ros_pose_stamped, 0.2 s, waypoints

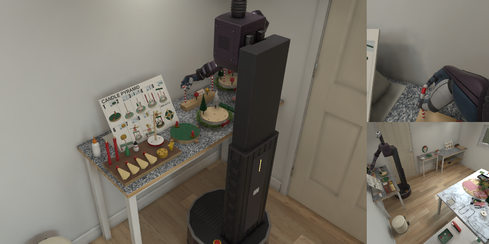R 506 -100 923, 4 64 -77, 100 -6 0, 19, tips 13 17 105, 13 60 105, 6 36 58, -8 34 52, -18 33 47. Base. Camera -874 1145 1949, 61 -55 -57, -67 -74 -1
pose: {position: {x: 0.5063, y: -0.0996, z: 0.9229}, orientation: {x: -0.683, y: -0.645, z: -0.249, w: 0.235}}
gripper: {position: 0.0186}
thumb: {thumb_x: 0.0129, thumb_y: 0.0171, thumb_z: 0.1045}
index: {index_x: 0.0130, index_y: 0.0602, index_z: 0.1054}
middle: {middle_x: 0.0056, middle_y: 0.0364, middle_z: 0.0578}
ring: {ring_x: -0.0083, ring_y: 0.0342, ring_z: 0.0521}
little: {little_x: -0.0177, little_y: 0.0333, little_z: 0.0467}
base: {forward: 0.0000, left: 0.0000, turn_left: 0.000}

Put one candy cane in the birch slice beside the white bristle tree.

pose: {position: {x: 0.5063, y: -0.0995, z: 0.9230}, orientation: {x: -0.683, y: -0.646, z: -0.249, w: 0.235}}
gripper: {position: 0.0036}
thumb: {thumb_x: 0.0131, thumb_y: 0.0228, thumb_z: 0.1037}
index: {index_x: 0.0137, index_y: 0.0545, index_z: 0.1045}
middle: {middle_x: 0.0055, middle_y: 0.0364, middle_z: 0.0565}
ring: {ring_x: -0.0083, ring_y: 0.0342, ring_z: 0.0506}
little: {little_x: -0.0172, little_y: 0.0342, little_z: 0.0454}
base: {forward: -0.0002, left: -0.0001, turn_left: 0.000}
